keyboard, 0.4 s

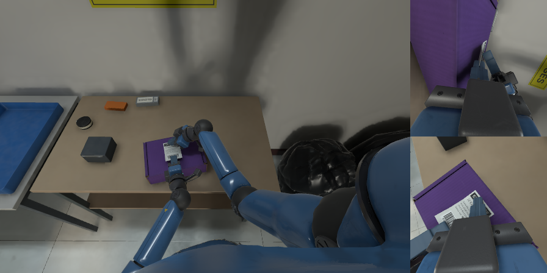R -161 744 498, -69 70 17, 24 0 97, 0. L -140 743 408, -24 34 91, -8 -94 33, 0. Base. Camera 849, 0 81 58, 100 0 0

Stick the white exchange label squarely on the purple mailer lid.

L> a1 r4 w1 z11
